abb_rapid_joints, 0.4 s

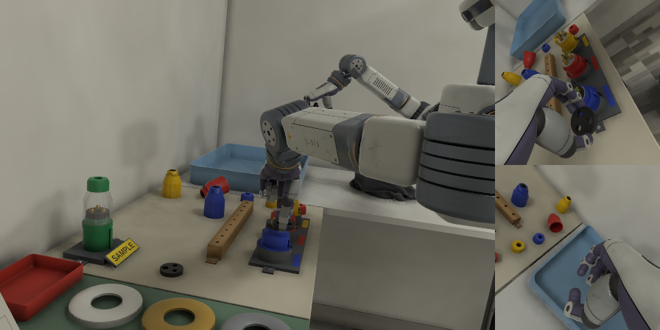R joints 134 98 -105 118 94 -81 6, 417 -435 1034, 0 0 -100, 97 26 0, 10, tips 17 29 106, 18 65 108, 7 44 74, -10 40 66, -21 40 59. L joints 93 65 -95 119 111 -56 -36, 433 168 901, 1 0 -100, -10 99 0, 38, tips 14 -18 124, 24 -71 125, 6 -71 125, -10 -42 56, -22 -42 51. Torso joints 601. Camera 374 938 1171, 17 -96 -21, -98 -20 9
T_ROB_R: MoveAbsJ [133.8,98.4,-104.9,117.6,94.2,-80.9,6.3], vmax, fine, tool0;
T_ROB_R: g_MoveTo 10.3;
T_ROB_R: Set_thumb [17.5,28.9,106.4];
T_ROB_R: Set_index [17.8,64.7,107.7];
T_ROB_R: Set_middle [6.5,43.8,74.0];
T_ROB_R: Set_ring [-9.8,40.0,65.8];
T_ROB_R: Set_little [-21.1,39.5,59.0];
T_ROB_L: MoveAbsJ [93.4,64.6,-94.9,119.4,110.8,-55.7,-36.3], vmax, fine, tool0;
T_ROB_L: g_MoveTo 38.0;
T_ROB_L: Set_thumb [14.4,-18.1,124.3];
T_ROB_L: Set_index [24.2,-71.4,125.3];
T_ROB_L: Set_middle [6.1,-70.7,125.0];
T_ROB_L: Set_ring [-10.3,-41.8,55.9];
T_ROB_L: Set_little [-21.7,-41.7,50.8];
Set_torso [600.8];

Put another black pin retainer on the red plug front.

T_ROB_R: MoveAbsJ [133.9,98.5,-104.9,117.5,94.3,-80.9,6.2], vmax, fine, tool0;
T_ROB_R: Set_thumb [17.6,29.4,106.0];
T_ROB_R: Set_index [17.8,65.0,107.3];
T_ROB_R: Set_middle [6.5,43.8,73.3];
T_ROB_R: Set_ring [-9.9,40.4,65.9];
T_ROB_R: Set_little [-21.8,39.6,58.6];
T_ROB_L: MoveAbsJ [91.5,44.9,-91.1,104.8,124.2,-71.6,-65.2], vmax, fine, tool0;
T_ROB_L: g_MoveTo 23.5;
T_ROB_L: Set_thumb [16.8,-40.3,120.0];
T_ROB_L: Set_index [22.7,-59.8,122.5];
T_ROB_L: Set_middle [5.5,-60.0,121.2];
T_ROB_L: Set_ring [-10.5,-42.0,55.8];
T_ROB_L: Set_little [-21.3,-41.7,50.7];
Set_torso [600.0];
